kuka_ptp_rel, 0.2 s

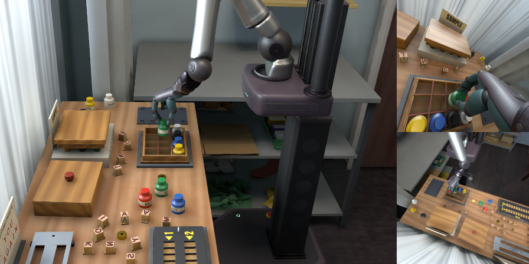R joints 7 40 38 130 -105 51 144, 432 91 905, 1 0 -100, 88 -48 0, 18, tips 15 30 124, 24 62 125, 6 62 125, -11 42 56, -22 42 51. Torso joints 736. Base. Camera 465 1538 1693, -9 -86 -50, -100 8 5

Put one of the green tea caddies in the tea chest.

PTP_REL {A1 -0.21, A2 0.58, A3 -0.37, A4 0.06, A5 -0.81, A6 0.16, A7 0.77}
GRIP(3.4)
